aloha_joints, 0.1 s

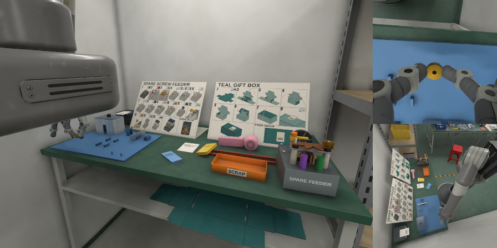R joints -38 50 15 102 -32 37 -35, 404 418 880, -1 -1 -100, -7 100 -1, 19, tips 0 -23 176, 30 98 176, 0 19 178, -30 94 176. Torso joints 871. Base. Camera -99 -325 1130, 87 40 -27, 42 -91 -1
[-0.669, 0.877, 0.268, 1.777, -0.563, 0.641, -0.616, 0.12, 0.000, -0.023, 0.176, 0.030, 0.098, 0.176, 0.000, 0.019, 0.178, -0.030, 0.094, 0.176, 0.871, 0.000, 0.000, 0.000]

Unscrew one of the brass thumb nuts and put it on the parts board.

[-0.712, 0.950, 0.255, 1.708, -0.563, 0.624, -0.578, 0.02, 0.000, -0.012, 0.172, 0.030, 0.098, 0.175, 0.000, 0.004, 0.172, -0.030, 0.095, 0.176, 0.871, 0.000, 0.000, 0.000]
